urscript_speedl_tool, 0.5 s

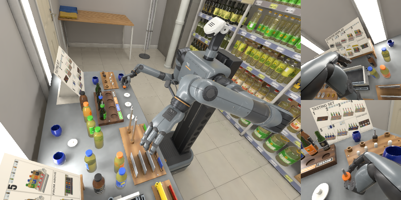R -100 787 1080, -3 65 -76, -97 16 18, 10, tips 17 28 123, 25 63 124, 6 45 64, -14 43 57. L 97 437 320, 0 100 0, 68 0 73, 96, tips 17 13 122, 29 -106 123, 6 -107 125, -18 -107 121. Base. Camera 815, 11 64 76, 99 -17 0

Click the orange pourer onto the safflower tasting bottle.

speedl(in_tool([-0.006, 0.002, 0.005, 0.00, 0.00, 0.00]), a=5) # right
rq_move(255) # right
set_thumb([-0.002, -0.001, 0.000]) # right
set_index([0.000, 0.003, 0.001]) # right
set_middle([0.000, 0.000, 0.000]) # right
set_ring([0.000, 0.000, 0.000]) # right
speedl(in_tool([0.000, 0.000, 0.000, 0.00, 0.00, 0.00]), a=5) # left
rq_move(0) # left
set_thumb([0.000, 0.000, 0.000]) # left
set_index([0.000, 0.000, 0.000]) # left
set_middle([0.000, 0.000, 0.000]) # left
set_ring([0.000, 0.000, 0.000]) # left
set_base([0.000, 0.000, 0.000])
